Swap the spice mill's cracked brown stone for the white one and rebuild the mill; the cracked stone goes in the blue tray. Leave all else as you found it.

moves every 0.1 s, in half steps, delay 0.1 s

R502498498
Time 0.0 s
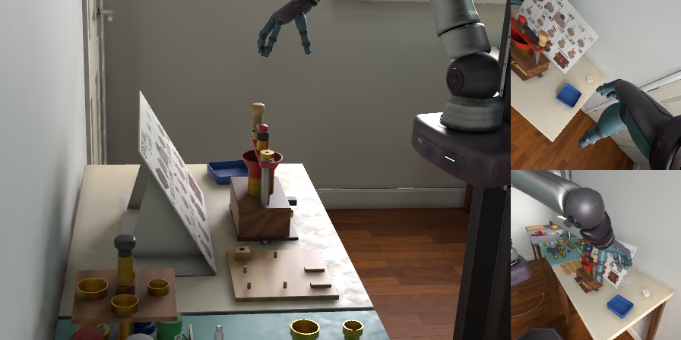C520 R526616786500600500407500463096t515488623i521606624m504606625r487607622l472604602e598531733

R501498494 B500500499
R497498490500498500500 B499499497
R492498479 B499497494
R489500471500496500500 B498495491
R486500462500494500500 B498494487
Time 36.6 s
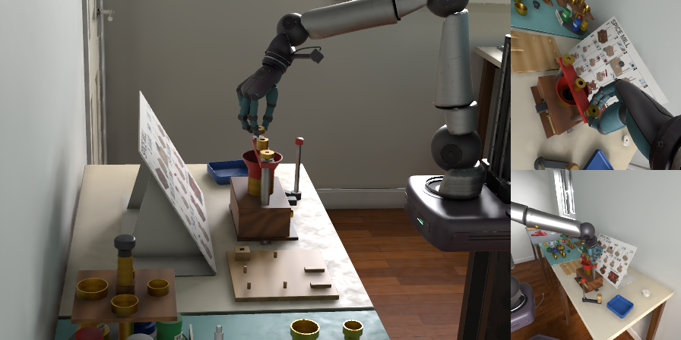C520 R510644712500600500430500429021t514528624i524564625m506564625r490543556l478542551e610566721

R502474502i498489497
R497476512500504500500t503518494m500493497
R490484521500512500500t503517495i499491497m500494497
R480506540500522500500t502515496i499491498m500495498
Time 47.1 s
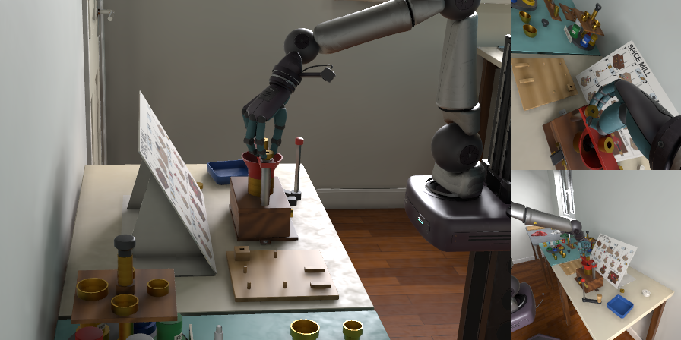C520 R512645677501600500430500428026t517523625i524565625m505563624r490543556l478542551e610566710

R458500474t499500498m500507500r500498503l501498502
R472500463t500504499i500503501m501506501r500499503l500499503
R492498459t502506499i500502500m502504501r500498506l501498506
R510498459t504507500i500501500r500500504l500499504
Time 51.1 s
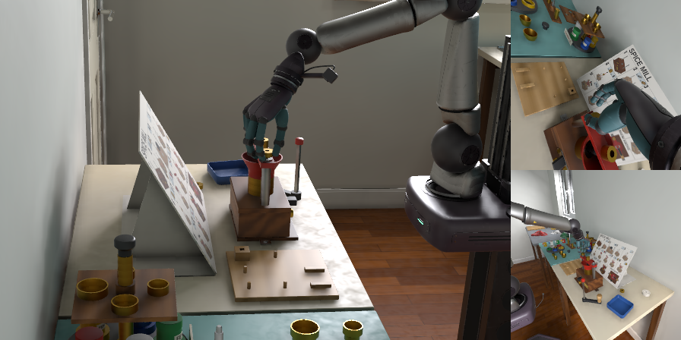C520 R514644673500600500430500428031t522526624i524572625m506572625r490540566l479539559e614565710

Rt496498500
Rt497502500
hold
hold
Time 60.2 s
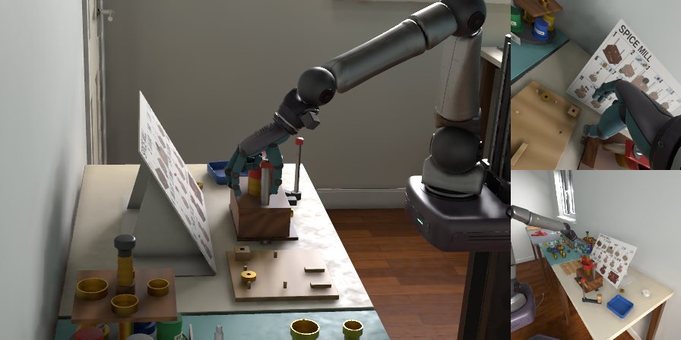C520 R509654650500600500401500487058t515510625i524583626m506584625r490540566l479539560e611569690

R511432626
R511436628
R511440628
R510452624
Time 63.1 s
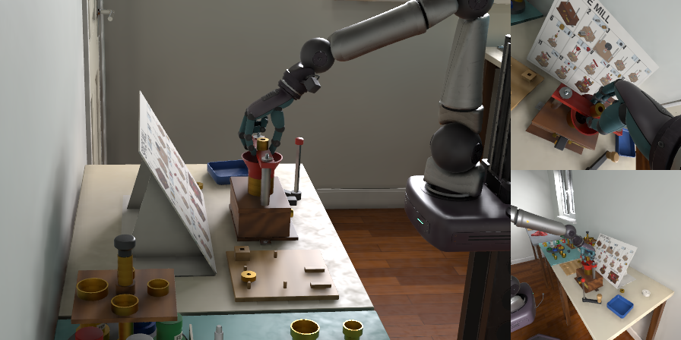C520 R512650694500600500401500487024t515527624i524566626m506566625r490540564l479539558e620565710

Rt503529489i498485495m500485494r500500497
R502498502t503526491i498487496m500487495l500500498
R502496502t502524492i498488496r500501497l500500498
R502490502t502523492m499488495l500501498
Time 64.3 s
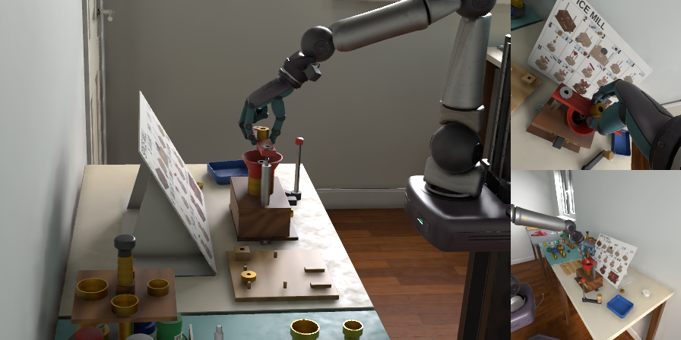C520 R512644694500600500401500487024t515527624i524566625m507566625r490542556l478541551e622565713

R502476500t503529490m499485494
R502484500t503528490
hold
Rt503526491i498487496m499487494
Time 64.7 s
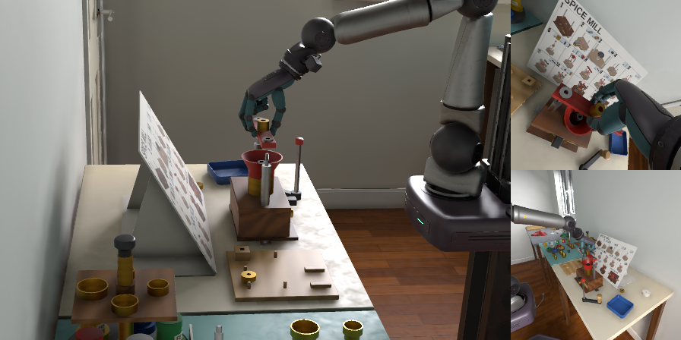C520 R512639694500600500401500487024t515527624i524566625m507566625r489543556l478542551e623565714

R502498502
Rt502525492i498488496m499487495
hold
hold
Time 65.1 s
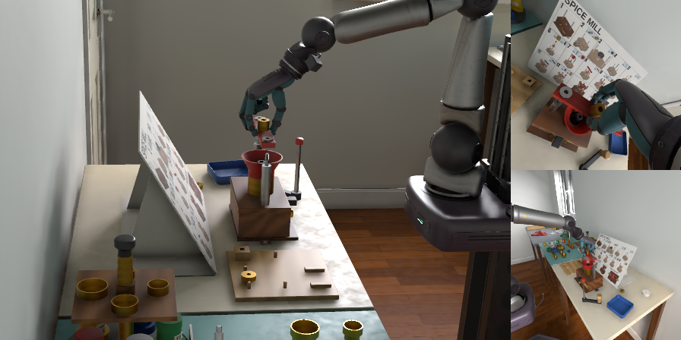C520 R512639694500600500401500487024t515527624i524566625m506566625r489543556l478542551e623565714

R502494502
R502490500t502526491i499487496
R504484496
R507482489
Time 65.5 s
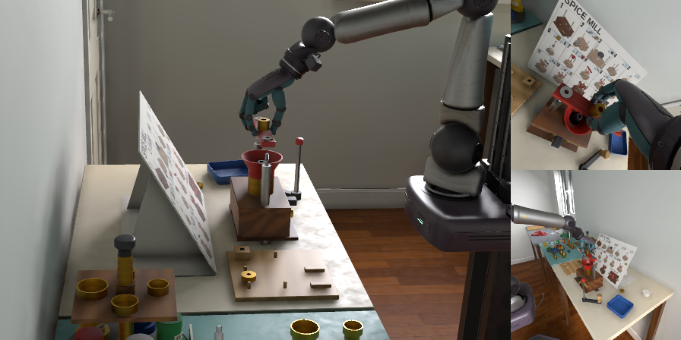C520 R512639694500600500401500487024t515526624i524566625m506566625r489543556l478542551e623565714

R513482475t502527490m499487494
R518486462
R524492444
R531498431
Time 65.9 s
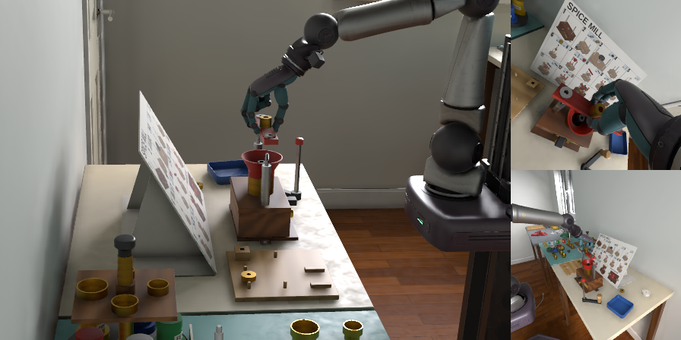C520 R513636691500600500401500487024t515527624i524566625m506566625r489543556l478542551e625565715

R537502417t503529490i498486496m500486494
R542506406t503530489i498485495m500485494
R545512394
R548516386t503529490i498486496m500486494
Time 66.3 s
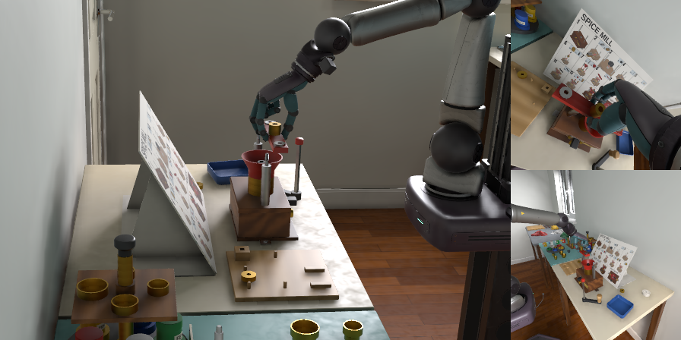C520 R518637678500600500401500487024t515527624i524566625m506566625r489543556l478542551e625565717

R550520382498498502500t503528490
R552522381t503527491i498487496
R552530383t503526491i498488496m499487494
R550538386t502524492m498488495
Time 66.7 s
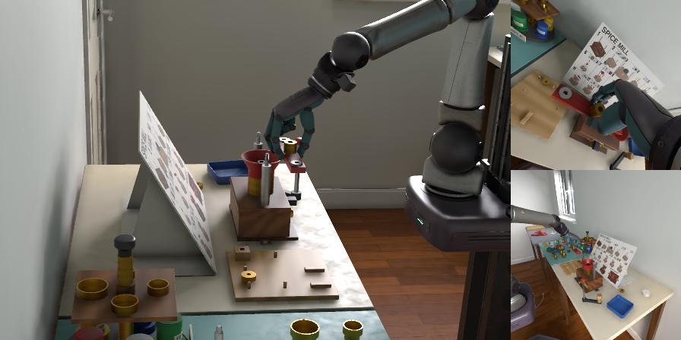C520 R526640658499600500401499486024t515527624i525566625m507566625r489543556l478542551e624565714

R547552392i498489496e480506436
R543566398m499488495
R539580410t503525491i498488496
R534592421t503528490i498486496m500486494
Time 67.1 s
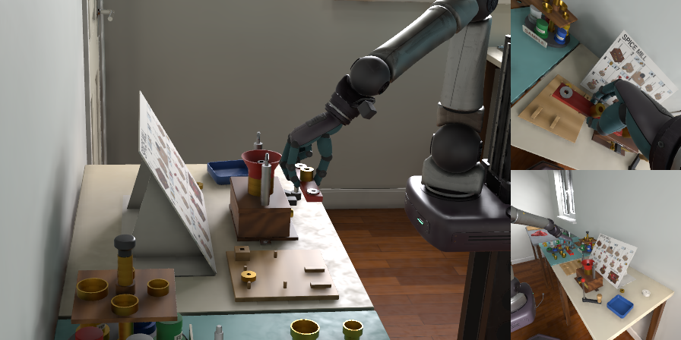C520 R534649639499600500401499486024t515526624i524566625m506566625r489543556l478542551e620565705

R528604439t503530488i498485495m499485493
R523608452498500502500t503532488i498484495m499484493
R517606468
R512598481
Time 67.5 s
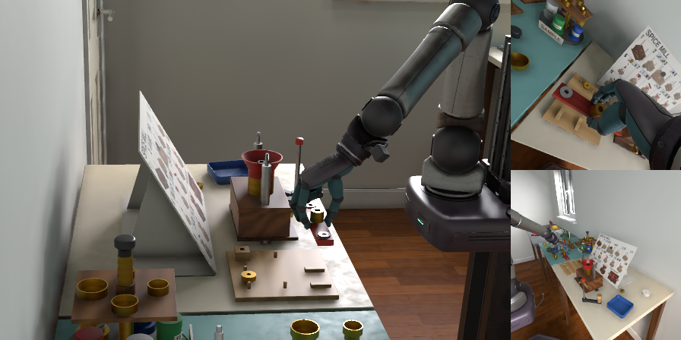C520 R539665627499600500401499486024t515527624i524566625m506566625r489543556l478542551e618568691

R507584491t503530488i497485495m500485493
R504572496t503529490i497486496m500486494
R504554498500500500500t503527490
R502540500t502527491m499487495
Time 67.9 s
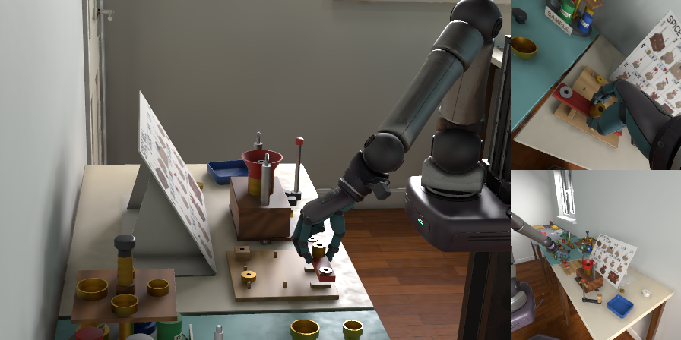C520 R540681624499600499401499486024t516527624i523566625m507566625r489543556l478542551e616573679

R502524502t502526491i499487496
R502514504t502525492
R502506502t502524492i499488496m499488495
R502504502
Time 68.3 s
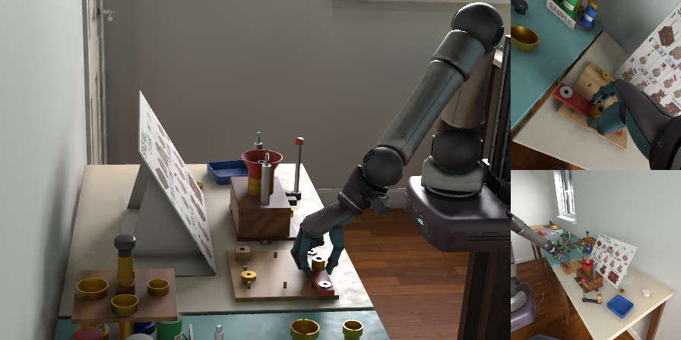C520 R541687624499600499401499486024t516526624i524566625m506566625r489543556l478542551e616575674

Rt502523493
Rt502525492i498487496
Rt502528490i498486495m500486494
Rt502529490
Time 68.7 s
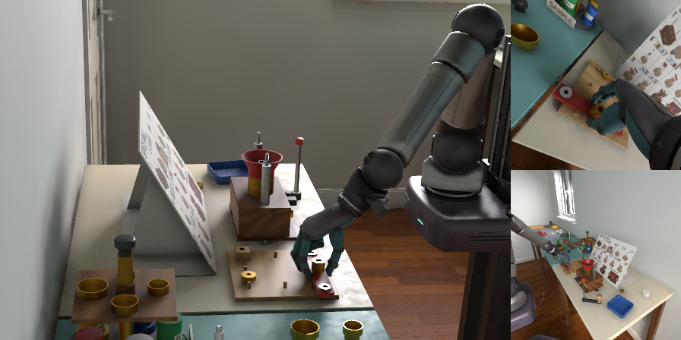C520 R541688624499600499401499486024t515526624i524566625m506566625r489543556l478542551e616575674

Rt502530489i498485495
Rt503531488m499485493
Rt501516496i499492498m499492497
Rt501500500i499500500m500499500
R500494502t500498500i500502500m500502500
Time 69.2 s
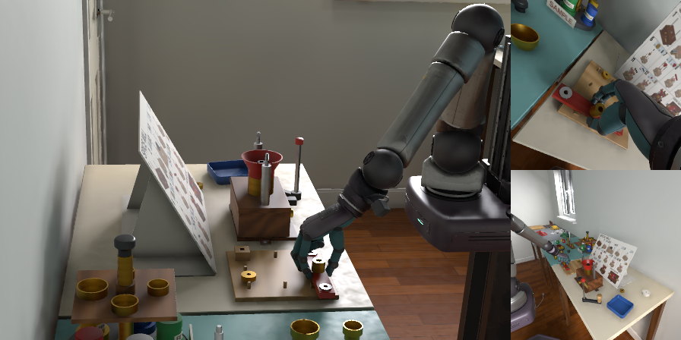C520 R541688624499600499401499486025t515526624i524566625m506566625r489543556l478542551e616575674

R500492502t500496500i500504500m500504500
R502484502t500491500i500510500m500510500r500499502l500499501
R502474502t500478499i500522500m500522500r501497503l501497503
R502464502t500470499i500530500m500530500r500498506l501498505
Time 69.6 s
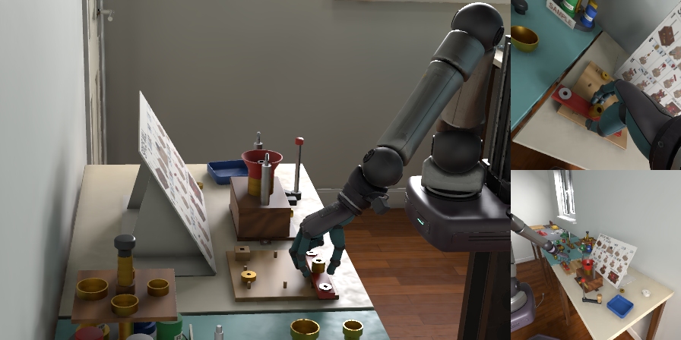C520 R540686624499600499401499486040t515519625i524574625m506573625r490542557l478541551e616575674

R502454502t500474499i500524500m500527500r500499504
R499436508
R494410516i500505499r500500502l500501503
R487392533
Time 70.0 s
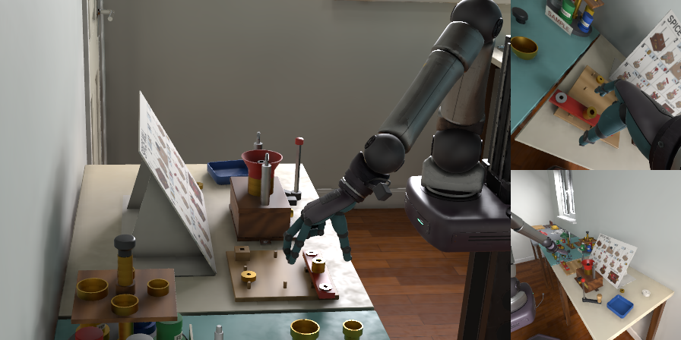C520 R540678624499600499401498486096t515489623i524602626m506604626r490540562l478539556e617572680

R480388554r500500502l500500502
R472400576r500500502l500500501
R464414593r500500502
R459430604r500500502l501500501
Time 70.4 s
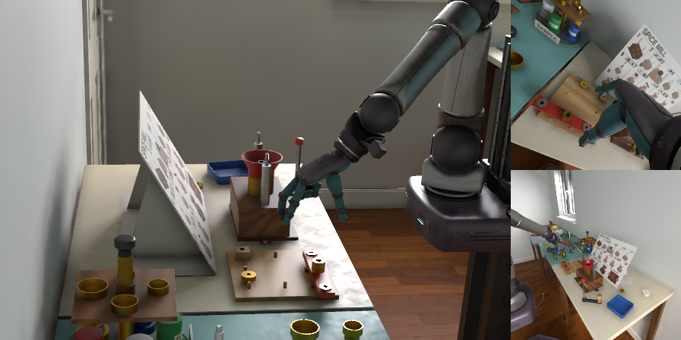C520 R537661633498600499401498486096t515489623i524603625m506604626r490540564l478540558e618567695

R456442614502502498500
R454454618r500500501
R454462620l500499501
R451468622
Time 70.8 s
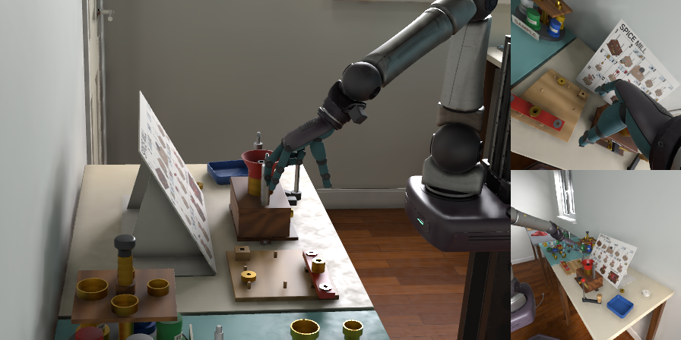C520 R528651654499600500401499487096t515489623i524603625m506604626r490540566l479539559e621565710

R453472624
R451476626
R453480626
R454484620500500500500
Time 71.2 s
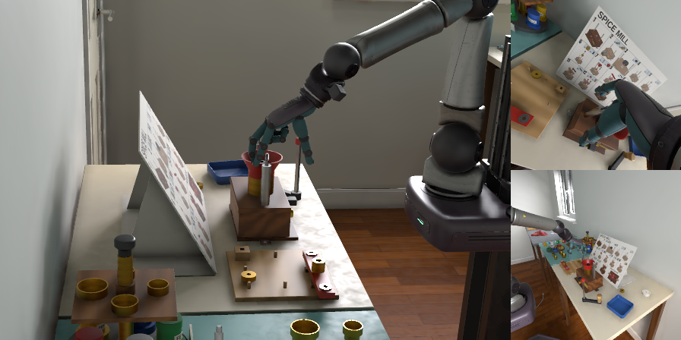C520 R521647672500600500401500487096t515489623i524603625m506604626r490540566l478539560e623565714

R456488614
R462496597
R470508575
R481518548
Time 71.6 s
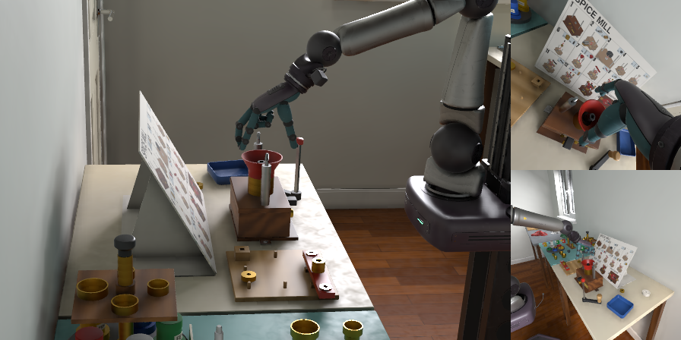C520 R514645690500600499401500487096t515489623i524603625m506604626r490540566l478539560e623565714

R491524525
R499522510
R502516504
R502510500
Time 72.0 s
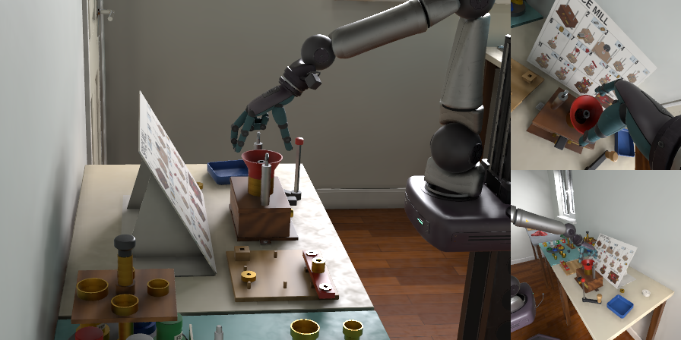C520 R512649694500600500401500487096t515489623i524603625m506604626r490540566l478539560e621565711

R502504500500500498500
hold
hold
hold
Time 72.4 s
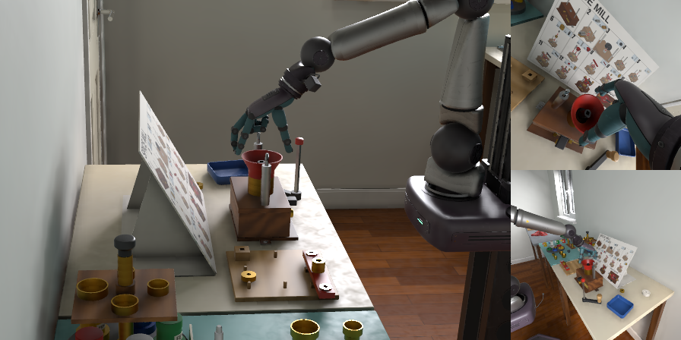C520 R512650694501600500401501487096t515489623i524603625m506604626r490540566l478539560e620565711

hold
R502514502
R502528502
R504532502
R502524502
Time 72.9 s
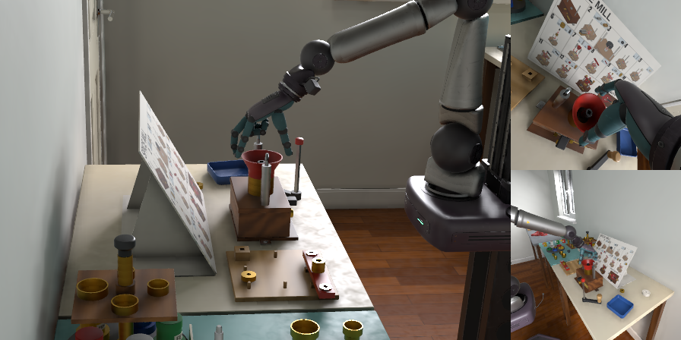C520 R512653694501600500401501487096t515489623i524603625m506604626r490540566l478539560e619565710

hold
hold
R502500500
hold
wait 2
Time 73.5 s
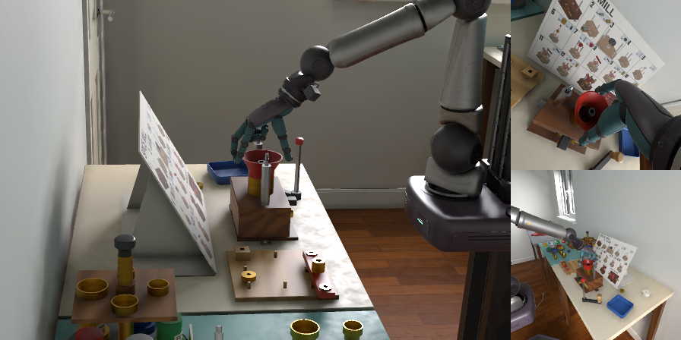C520 R512655694501600500401501487096t515489623i524603625m506604626r490540566l478539560e618565709

Rt500504501i500496500m500496500
Ri500496500
Rt500507501i500497500m500496500
Rt500503500i500505498m500496499
Rt500512502i500501500m500496500l501500499
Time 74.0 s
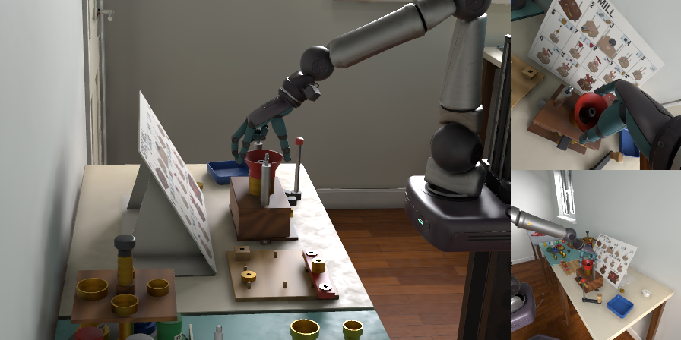C520 R512655694501600500401501487092t515492624i524598627m506601626r490540566l478539560e618565709

Rt501537502i499487502m500484500r500501498l501501498
Rt503559494i498472503m500473498r500500497l501500497
Rt503558491i498468502m500473496r500500497l501500497
Rt503555490i498467501m500472496r500500497l501500497
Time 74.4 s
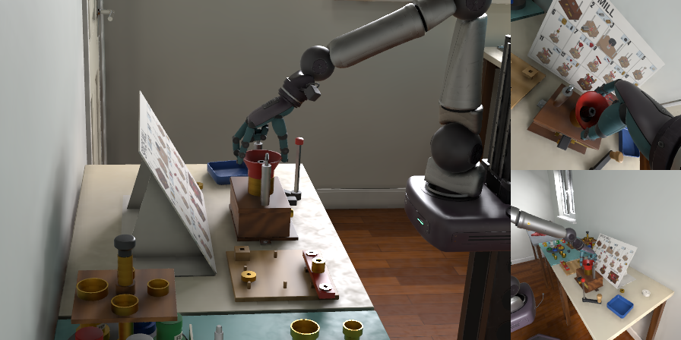C520 R512655694501600500401501487083t515500626i524599626m506596626r490541564l479539558e618565709

R502500502500500502500t503554490m500473496r500500497
Rt503552491i498470501m500474496r500500497l500500498
Rt503549493i498473501m500477497r500500497l500500498
Rt502543496i498479502m500480498l500500498
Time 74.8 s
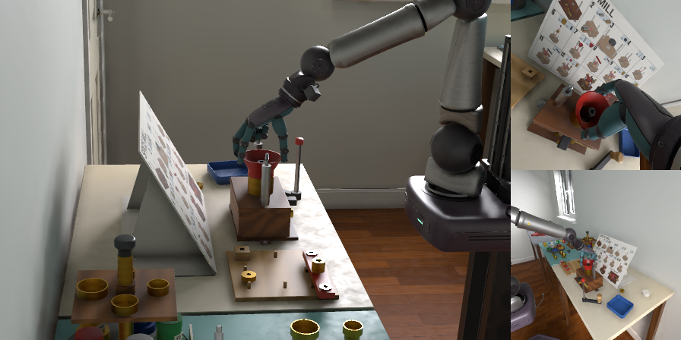C520 R512655694500600500401500487081t515500625i525597626m506595625r490540560l479539555e619565709

Rt502538498i498482503m500482499r500501497l500501498
R500498502t502530499i498486502m500486499l500501498
R500496502t502528500i498482502m500486499
R500492502t502531499i498480502m500485499r500501499l500501499
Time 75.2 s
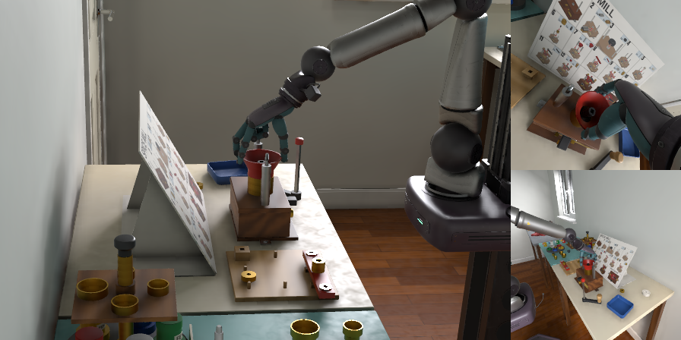C520 R512655694500600500401500487083t515500625i524599626m506596626r490541557l479540552e619565709

R502480502t502530500i498482502m500486499
R502466502t502528500i498485502m500488499r499501499l500501499
R502458502t501525501i498487502m500489500r499501499
R502454500t501523501m500490500r500502499
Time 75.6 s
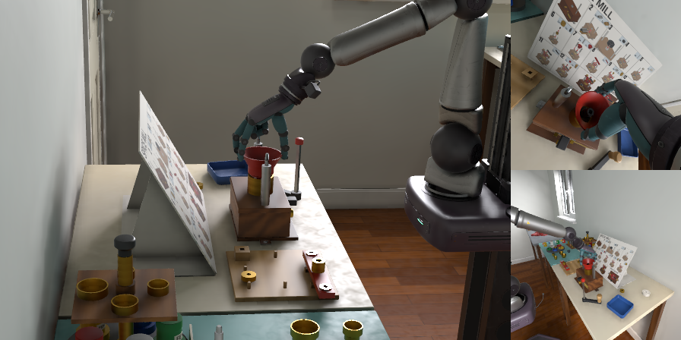C520 R512653694500600500401500487082t515499625i524598626m506595626r490542557l478541551e619565710

R502454500t501521501i498488502m500491500
R502452500r500501500
R500440496t501522501i499487502
R499430488t501523501
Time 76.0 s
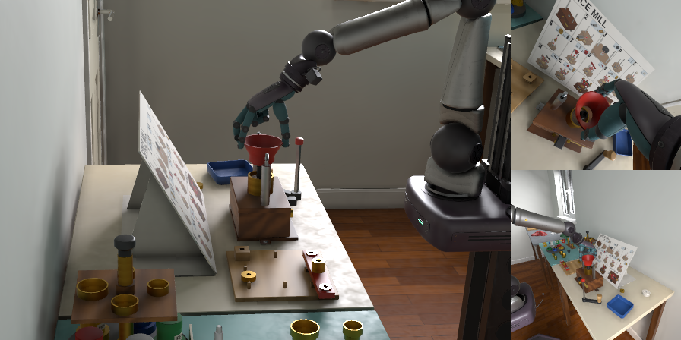C520 R512645694500600500401500487083t515498625i523598626m506595626r490543556l478542551e622565713

R497424466
R496428441
R491446413
R489468390
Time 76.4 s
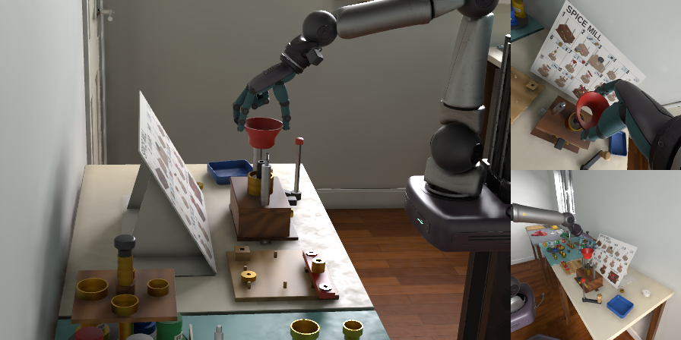C520 R512632688500600500401500487083t515499625i524598626m506595626r490543556l478542551e623565714

R486492376
R487510370e462506436
R489522370
R489530372
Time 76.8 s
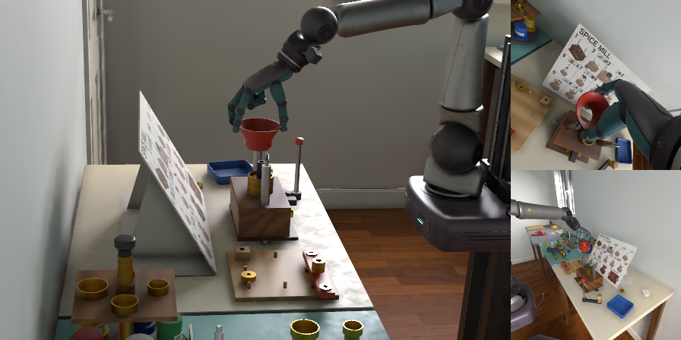C520 R509630670500600500401500487083t515499625i524598626m506595626r490543556l478542551e618565708

R489536374
R486542376
R484548380
R480554383i498486502m501490499
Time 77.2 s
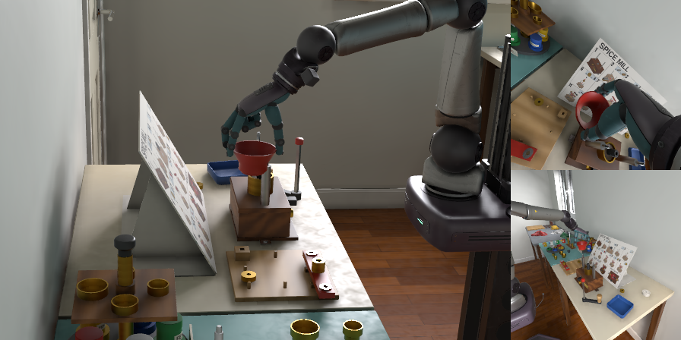C520 R507636648500600500401500487083t515499625i524598626m506595626r490543556l478542551e612568694

R477560389
R473566393
R468574400
R461580406
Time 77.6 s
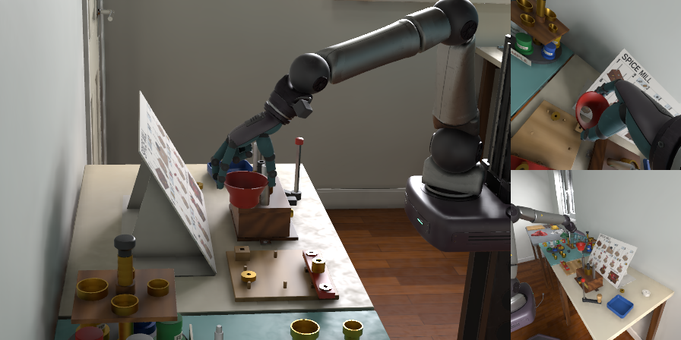C520 R503646629500600500401500487083t515498625i523598626m506595625r490543556l478542551e604574680

R456590417t500521501m501491500
R451596431
R447600446
R448598459
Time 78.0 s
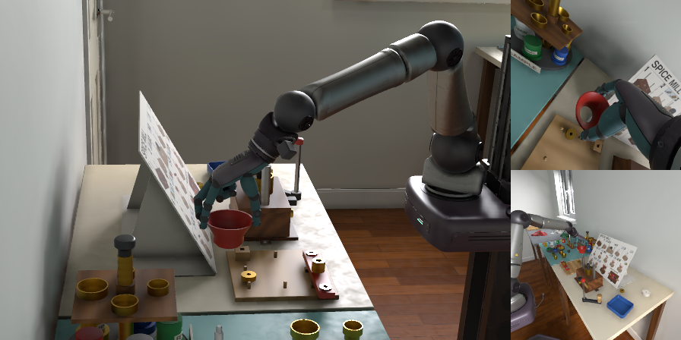C520 R496661614500600500401500487083t515498625i523598626m506595626r490543556l478542551e595585666

R452588473
R459574484
R475554493
R488538499
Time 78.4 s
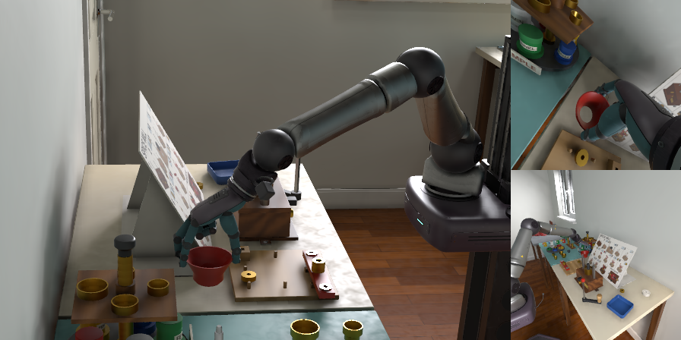C520 R487677608500600500401500487083t515498625i523598626m506595626r490543556l478542551e586596659

R498522502
R502514502
R502508502
R502504502
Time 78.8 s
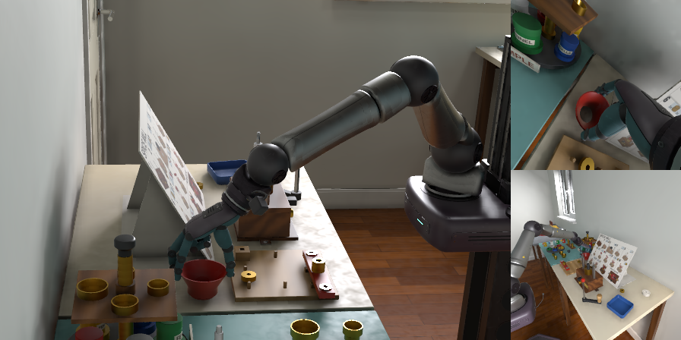C520 R486682607500600500401500487083t515498625i523598626m506595626r490543556l478542551e584599657

hold
hold
Rt501516501i499490502m500493500
Rt500505501i500497501m500498500
R502494502t500499500i500501500m500501500
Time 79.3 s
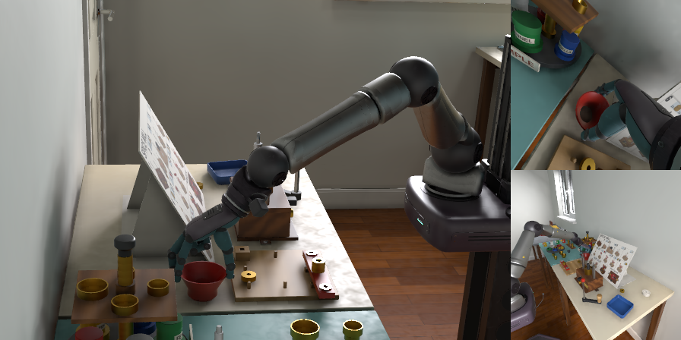C520 R486683607500600500401500487083t515498625i524598626m506595626r490543556l478542551e584599657

R502488502t500497500i500502499m500503500
R502478502t500496500i500503499m500505500
R504470502t500495499i500505499m500509500r500498503l500499504
R518466506t500496499l500499503
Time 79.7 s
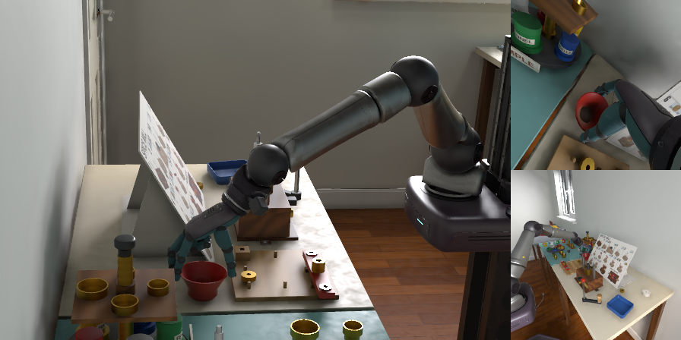C520 R486681607500600500401500487092t515493625i524602625m506600626r490543556l478542551e584598658

R535464514i500501500m500503500r500498507l501498506
R557456532r500500504l500500503
R571448553t500499500r500500503l500500503
R572442582r500500502l500500502
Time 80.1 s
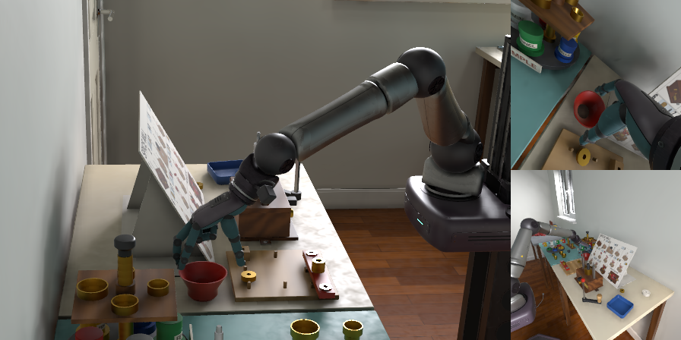C520 R492675610500600500401500487096t515491624i524604625m506605626r490541562l478540556e591590662

R568440601r500500502
R557444616r500500502
R548448625r500500502l501500501
R537452630
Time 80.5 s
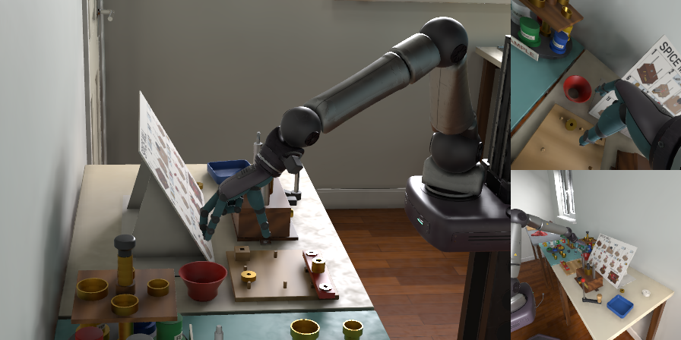C520 R501667624500600500401499487096t515490624i524604625m506605626r490541564l478540558e600580671

R531454634r500499501
R524456637l500499501
R520460639
R518462639
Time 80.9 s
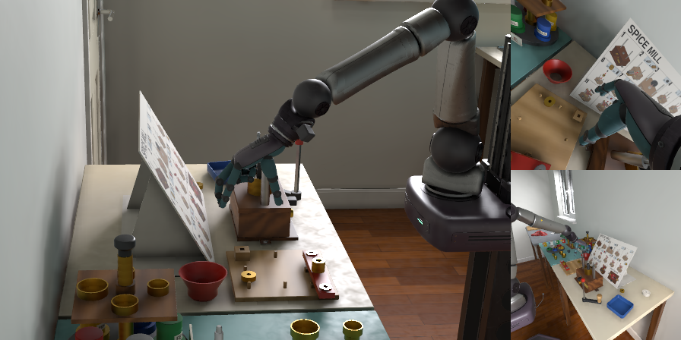C520 R507658649500600499401500487096t515490624i524604625m506605626r490540566l479539559e609569691

R516464638
R516464638
R516468638
R515472634
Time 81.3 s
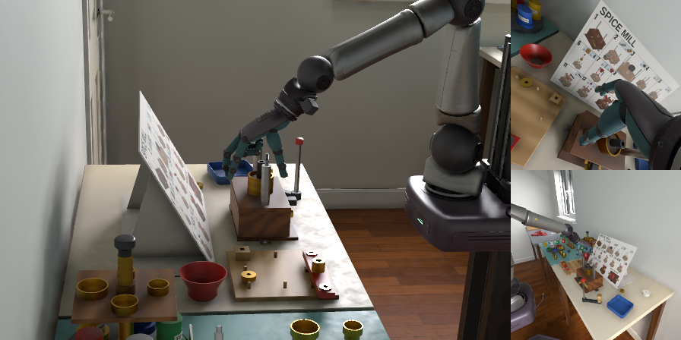C520 R509653669500600500401500487096t515490624i524604625m506605626r490540566l478539560e613566702

R514480622
R512494598
R509506571
R506516541
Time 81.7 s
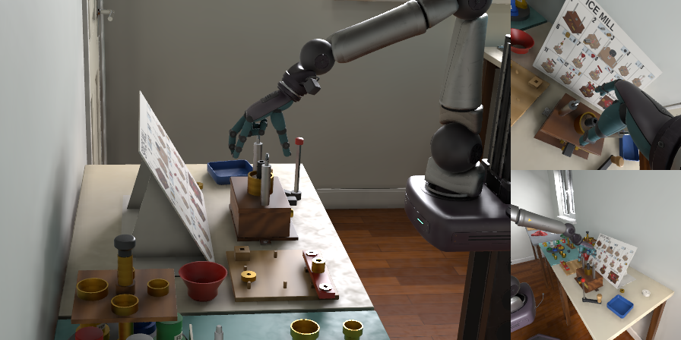C520 R512650691500600500401500487096t515490624i524604625m506605626r490540566l478539560e620565711

R502520518
R501520506
R502514502
hold
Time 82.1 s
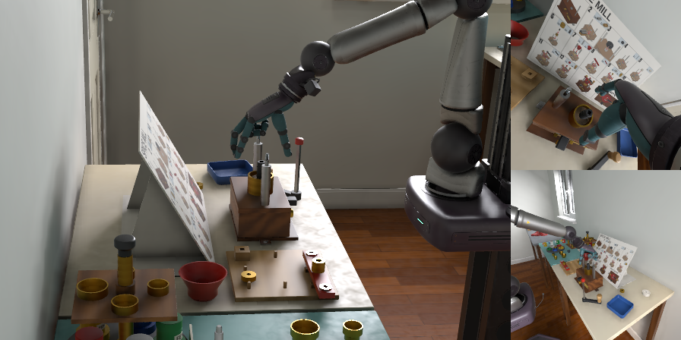C520 R512653694500600500401500487096t515490624i524604625m506605626r490540566l478539560e619565711

R502502500
hold
hold
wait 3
R502514502t500514501i500488501m500489500
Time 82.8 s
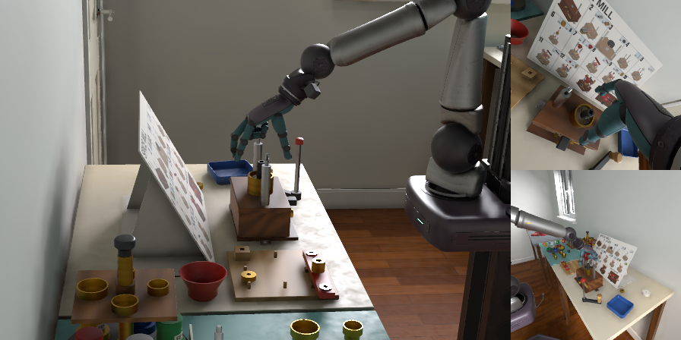C520 R512654694500600500401500487096t515490624i524604625m506605626r490540566l478539560e619565710

R502528502
R502532502t500512500i500490500m500489500
R500524502t500508499i500492499m500489499
Rt500511499i500491499m500489499
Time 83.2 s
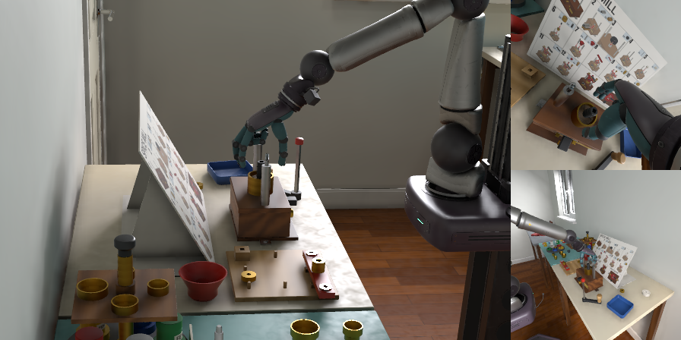C520 R512658694500600500401500487072t515504625i524591626m506593626r490540566l478539560e617565709

R502504502t500513500i500490500m500488500
Rt500512500i500488500m500488500
Rt500510500i500488500m500488500
Rt500509500i500488500m500488500
